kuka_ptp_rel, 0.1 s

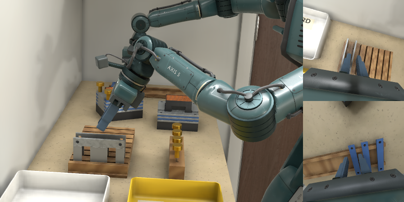R joints 64 73 -78 70 87 -75 -83, 437 -560 48, 0 -1 -100, 98 -18 0, 30. L joints 61 11 -64 82 35 -84 50, 585 3 116, 49 -8 -87, -16 -99 0, 17. Torso joints 425. Base. Camera 646 1118 553, -15 -94 -32, -99 14 5

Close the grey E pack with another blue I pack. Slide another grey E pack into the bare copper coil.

R: PTP_REL {A1 -0.06, A2 -0.24, A3 -0.01, A4 0.14, A5 -0.15, A6 0.06, A7 0.39}
L: PTP_REL {A1 -0.35, A2 -0.03, A3 -0.16, A4 -0.30, A5 -0.27, A6 0.50, A7 -0.02}
